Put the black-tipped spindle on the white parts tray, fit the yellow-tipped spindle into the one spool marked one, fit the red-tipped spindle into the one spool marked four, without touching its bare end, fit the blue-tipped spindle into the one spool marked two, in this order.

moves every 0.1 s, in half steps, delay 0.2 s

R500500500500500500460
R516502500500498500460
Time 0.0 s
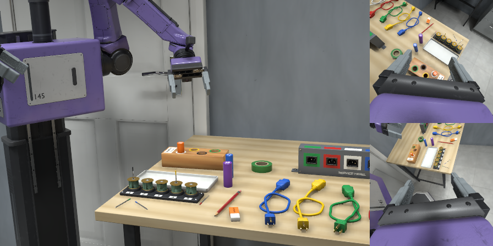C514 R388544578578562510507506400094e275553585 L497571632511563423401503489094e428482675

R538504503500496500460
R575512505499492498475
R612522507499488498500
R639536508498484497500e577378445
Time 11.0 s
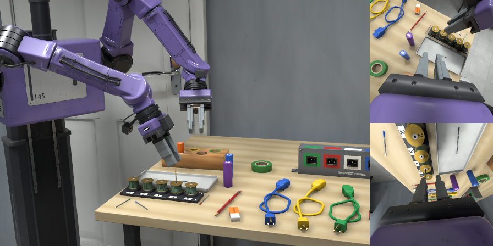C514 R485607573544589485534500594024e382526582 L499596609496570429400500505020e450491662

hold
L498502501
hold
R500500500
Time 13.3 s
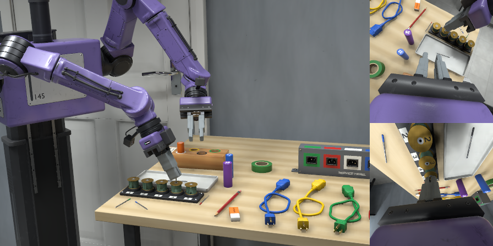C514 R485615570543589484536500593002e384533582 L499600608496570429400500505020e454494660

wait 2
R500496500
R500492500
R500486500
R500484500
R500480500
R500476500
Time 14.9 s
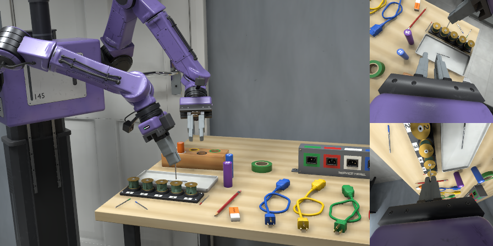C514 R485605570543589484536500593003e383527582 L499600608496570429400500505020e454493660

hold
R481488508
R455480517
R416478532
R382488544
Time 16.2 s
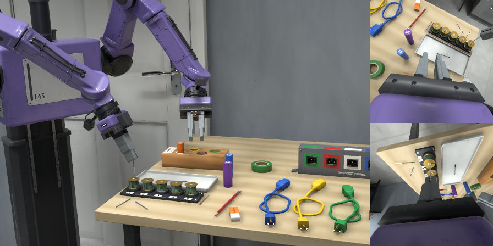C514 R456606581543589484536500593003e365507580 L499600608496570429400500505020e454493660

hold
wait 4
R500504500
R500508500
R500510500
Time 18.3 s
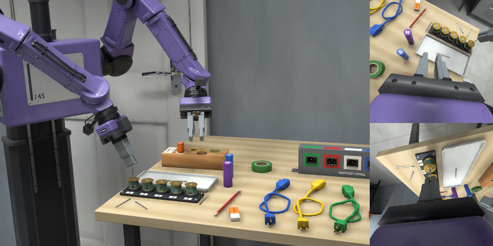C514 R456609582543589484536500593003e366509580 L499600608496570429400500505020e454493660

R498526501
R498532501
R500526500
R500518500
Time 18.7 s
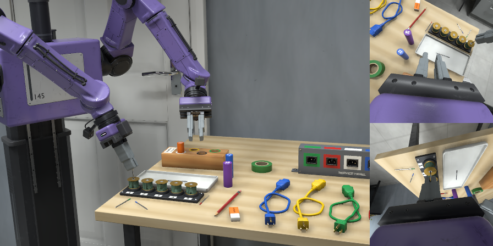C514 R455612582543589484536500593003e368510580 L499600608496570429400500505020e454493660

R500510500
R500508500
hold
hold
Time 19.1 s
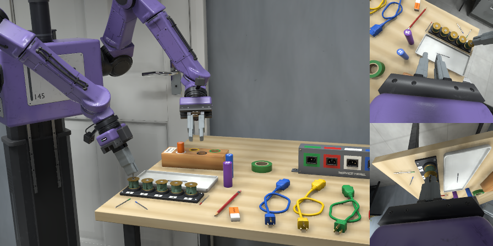C514 R455615582543589484536500593002e369511580 L499600608496570429400500505020e454493660

hold
hold
R500500500500500500514
hold
hold
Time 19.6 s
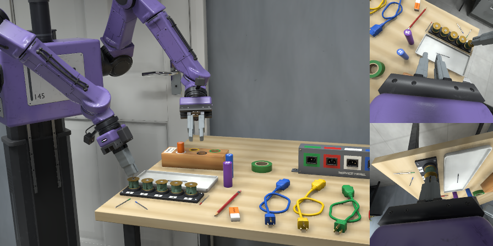C514 R455616582543589484536500593002e370512580 L499600608496570429400500505020e454493660

hold
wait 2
R500480500 L500500480503502500496
R500460500502504499500 L501502456504506499500e492514476
R498448501512520493500 L501506420506510498500
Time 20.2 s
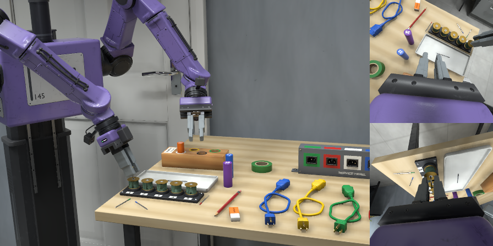C514 R455616582543589484536500593016e370512580 L499600608496570429400500505017e454493660

R497452502526542487500 L501510390508512497500e507532464
R494460502541566481500 L502514369509516498500e512544457
R492470503551582478500 L502520356510518497500e523554454
R494474505558590477500 L504526352512520496500e525570447
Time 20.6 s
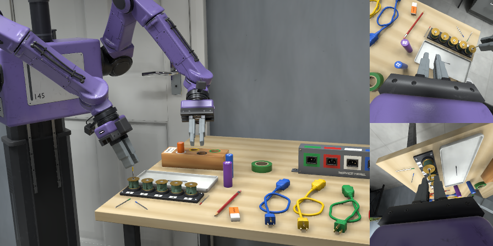C514 R455608582544588485547492588016e366509579 L500601596493573432401501510016e453497656

R491478507563594476500e465498481 L504532352512520496500e524584440
R489482506564594478500e465502481 L505542357512522496500e524604436
R488486507567594478500e465502481 L502552364510522497500e524620436
R488488507569594481500 L501562385510522497500
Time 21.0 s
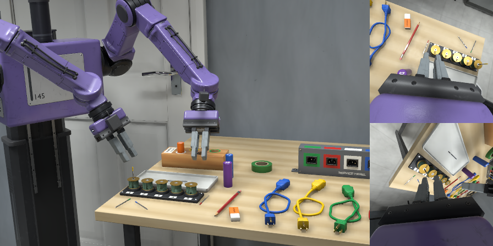C514 R454604583549587489578462550016e360508576 L500605573487577438402501521016e457506648

R487490510570594483500 L500568409509518498500
R486490508572592485500 L499562440506514498500
R486490511572592485500 L500550467504510499500
R485492510573590486500 L500530487
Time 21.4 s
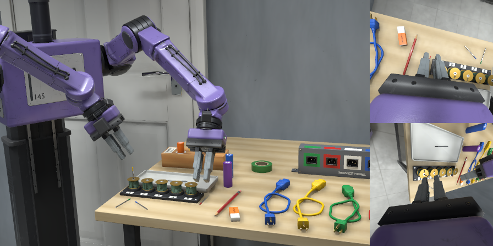C514 R452603583554584495584446490016e355509573 L501615555481581445405500532016e461525639

R485494510575590489500 L502516496
R485496510578590490500
R485494510577588491500
R485496510573580493500 L500500500
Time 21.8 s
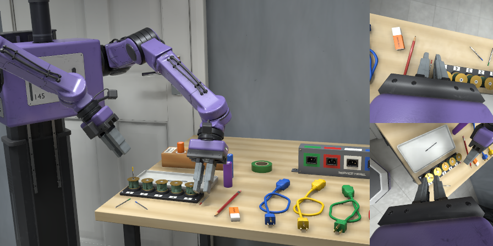C514 R450601585558581500560456433016e349512569 L501620553479582447407500536016e463534637

R485496510565570495500
R489498509553554497500
R492500506537540499500
R495500504522524498500
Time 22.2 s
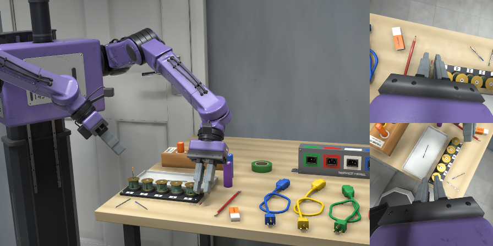C514 R447601586563578505523487404016e342518565 L501620553479582446406500535016e463534637

hold
hold
hold
hold
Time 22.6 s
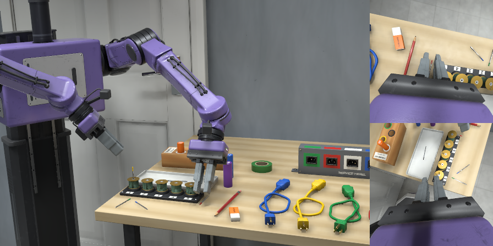C514 R447601587564577506510500400016e339521563 L501620553479582446406500535016e463534637

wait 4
L498506501500500500497
L497512500500500500496
L496516501500500500497
L497518500
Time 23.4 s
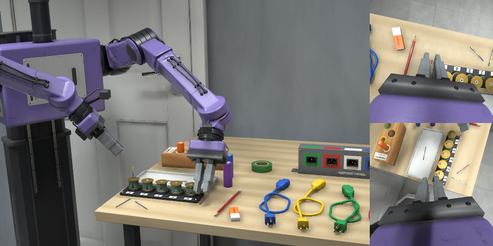C514 R447601587564577506509500400016e339521563 L501620553479582446407500535013e463534637

L498520501500500500497
L498522501
L498520501500500500497
L498516501
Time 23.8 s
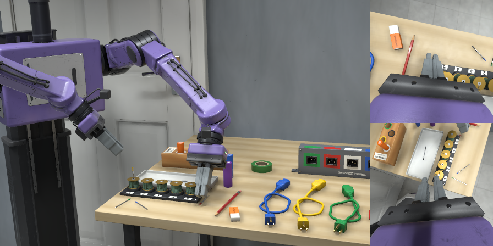C514 R447601587564577506509500400016e339521563 L500623553479582446407500536004e463536637

L498512501
L498510501
L498508501
L500506500
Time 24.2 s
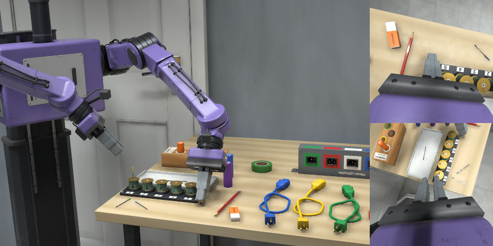C514 R447601587564577506509500400016e339521563 L500626553479582447407500536000e464537637

L505506496
L509506495
L515506493
L515506493
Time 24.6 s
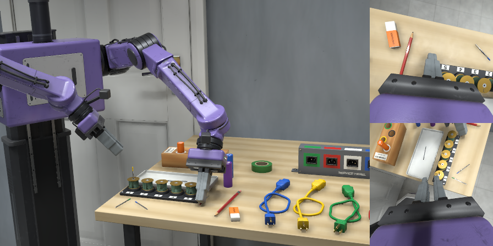C514 R446601587564577506509500400016e339521563 L500626553479582446407500535000e464538637

L513504495
L509504495
L506500498
L503492498
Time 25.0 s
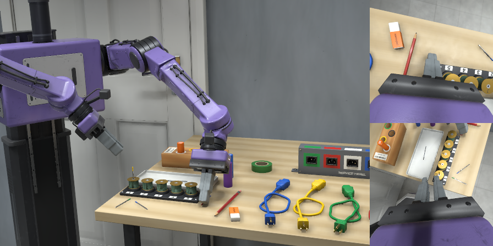C514 R446601587564577506509500400016e339521563 L502626552479582446407500536000e466541637

L500484500
L498474501500500500520
L492474503500506500500
L492478506500512500500
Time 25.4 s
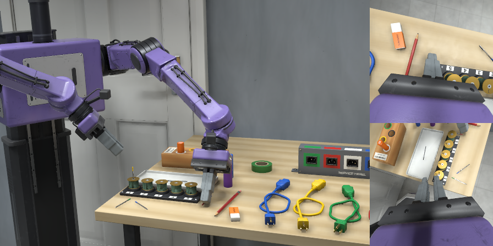C514 R447601587564577506509500400016e339521563 L503625551479582447407500536000e466541637

L494486505
L497492502500508500500
hold
hold
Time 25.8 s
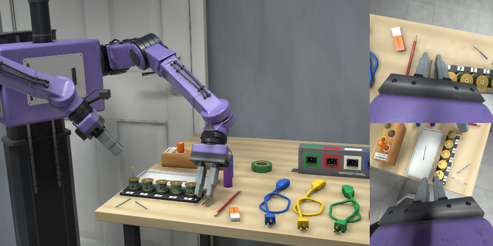C514 R447601587564577506509500400016e339521563 L502622552477582447408500539020e466538638

hold
hold
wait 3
L498508501500500500497
L497516502500500500496
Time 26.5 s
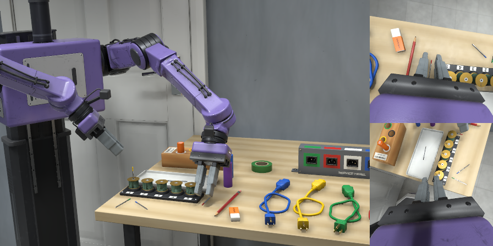C514 R447601587564577506509500400016e339521563 L502621552476582448409500541020e466538638

L494524502
L496528501500500500497
L498526501
L500520500500500500497
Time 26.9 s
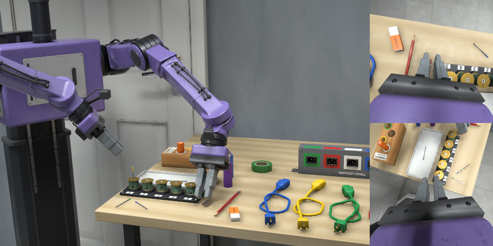C514 R447601587564577506509500400016e339521563 L501624552476582448409500541013e466539638

L500514500
hold
hold
hold
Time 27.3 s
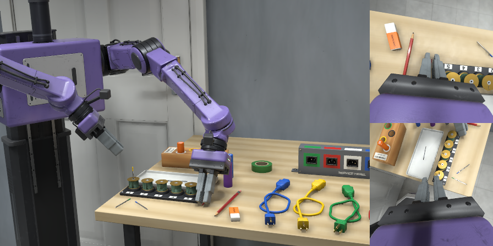C514 R447601587564577506509500400016e339521563 L501626552476582448409500541010e467541638

hold
L498502501500500500497
hold
L497502500500500500497
hold
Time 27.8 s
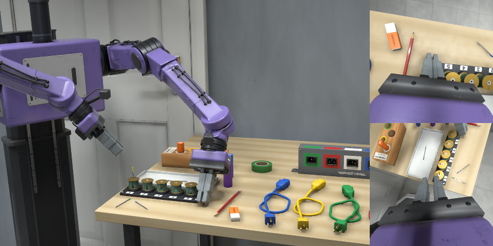C514 R446601587564577506509500400016e339521563 L501626552476582447409500541004e467541638

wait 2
L500500500
L500494500500500500508e493496498
L500486500e490490497
L500476500
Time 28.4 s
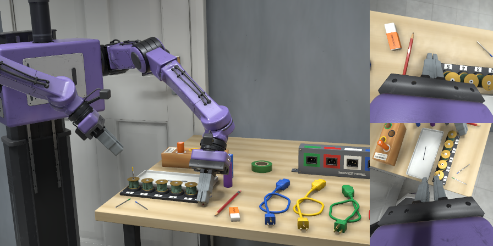C514 R447601587564577506509500400016e339521563 L501626552477582447409500541002e467541637

L500468500
L500468500
L500472500
hold
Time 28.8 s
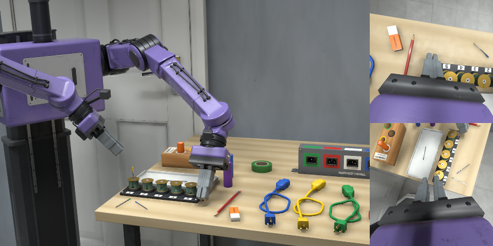C514 R447601587564577506509500400016e339521563 L501623552477582447409500541002e465539637

hold
L500496500
hold
hold
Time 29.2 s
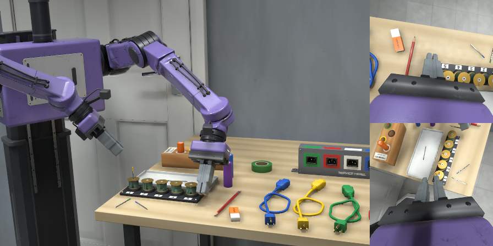C514 R447601587564577506509500400016e339521563 L501620553477582447409500541002e465536637

hold
L492480509
L483462521502504499500
L466446544503520498500
L451446567506536495500
L438454586508552494500
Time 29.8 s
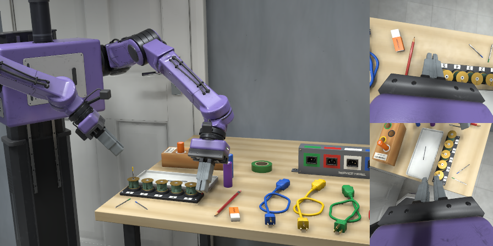C514 R447601587564577506510500400016e339521563 L500618553477582447409500541002e464533638

L430466595508562494500
L426478601508566497500
L425488602507570499500
L426496603507570502500
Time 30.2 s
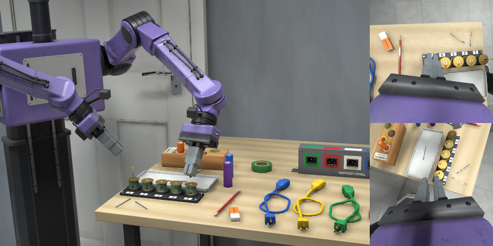C514 R447601587564577506510500400016e339521563 L492611565469584456420502560002e460520641

L426504603504570505500
L426512603502570506500
L425522602501568507500
L426534601499566508500
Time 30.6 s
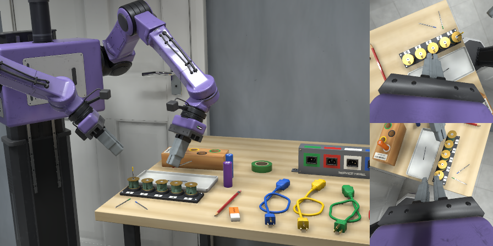C514 R447601587564577506510500400016e339521563 L481609580456585472447500585002e458512644

L431548594497560510500e499502498
L445564576497544510500e501518489
L461572554
L478564530
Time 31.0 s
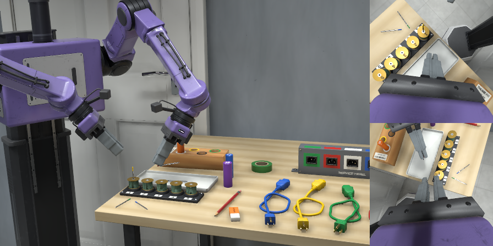C514 R447601587564577506510500400016e339521563 L469614596446584488479500598002e457510646

L490548516
L497528505
hold
hold
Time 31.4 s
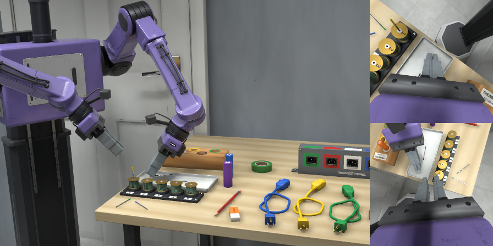C514 R447601587564577506509500400016e339521563 L464624602443582494490500599002e459514643

hold
L500500500500500500511
hold
hold
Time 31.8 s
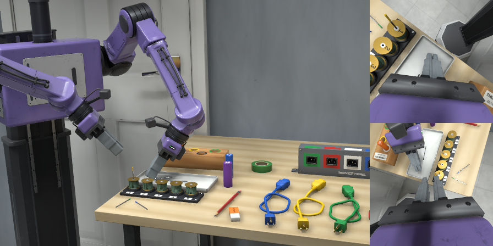C514 R447601587564577506509500400016e339521563 L464625602443582494490500599002e459515643

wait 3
L500484500496504498500
L502466499491510495500
L511450491475524487500
L522446483461538480500
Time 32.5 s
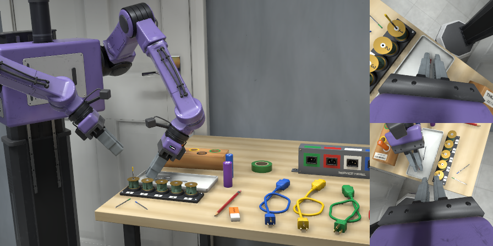C514 R447601587564577506509500400016e339521563 L464625602443582494490500600013e459515643

L533450471449550471500e480456523
R502500503500500500504 L543456464446558466500e482464519
R516502510 L551464458446562461500
R533504523 L555470454447564458500
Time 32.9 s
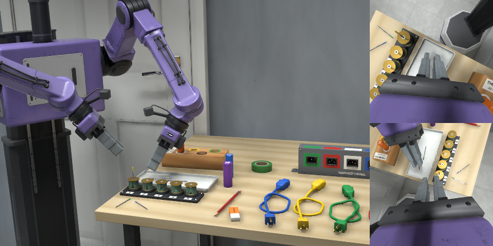C514 R447601587564577506510500400016e339521563 L467618600449585489507518598013e456508647

R559514540 L557474450450564455500
R580528554 L561478448451564454500
R593548564 L563482448457564452500
R593564564 L567484445461564450500e503502500
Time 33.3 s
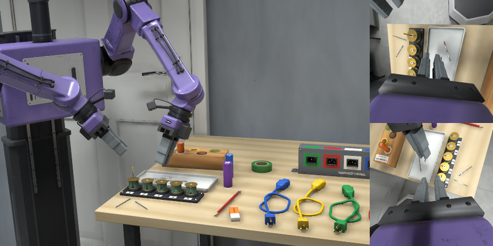C514 R450601590564577506510500400020e344521563 L475612593462590478545538581013e455504649

R579576555 L567486443464564447500e503506498
R558578541 L568488441467564447500e506510495
R534568527 L570490440470562445500
R517552515 L570490440474560447500
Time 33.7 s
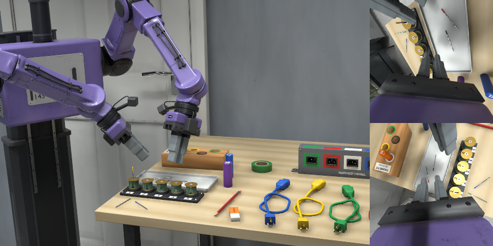C514 R465610599563577506510500400020e362528567 L485610585477592468578537550013e455504650

R507532505 L567492443478556449500
L562494446483548455500
R500506500 L550496456487536464500
L537498469492524473500
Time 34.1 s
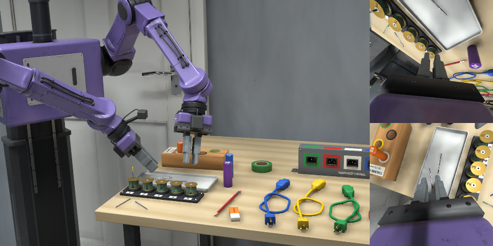C514 R469619602564577506509500400020e368535568 L496608576491591459597517517013e458506649

L521498481495514484500
hold
hold
L502500499
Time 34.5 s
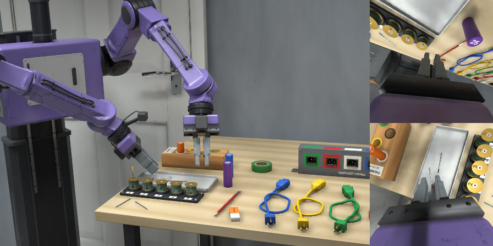C514 R469620602564577506510500400020e368536568 L503608570499589455600501499013e460509647

hold
hold
R500508503500498500500
R501516504
R501524504
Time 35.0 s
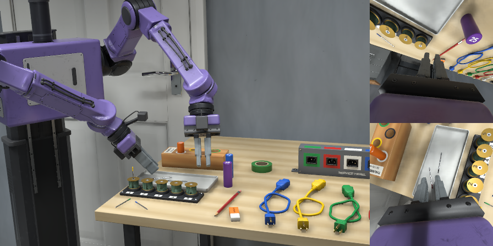C514 R469620602564577506510500400020e368536568 L503608569499589455600500498013e460510647

R501526502
R501524502
R500520500
R500514500
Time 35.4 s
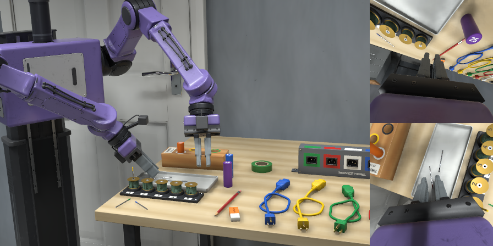C514 R469623603564577506510500401020e369538568 L503608569499589455600500498013e461510647

R500510500
hold
hold
hold
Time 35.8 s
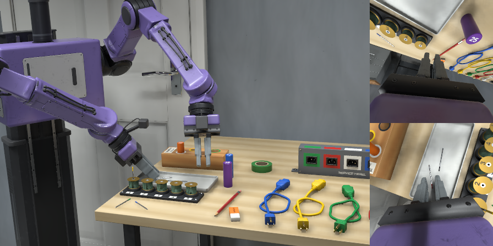C514 R469625603564577506510500401020e370540568 L503608569499589455600500498013e460510647

R498504501501500502497
hold
L500500500
hold
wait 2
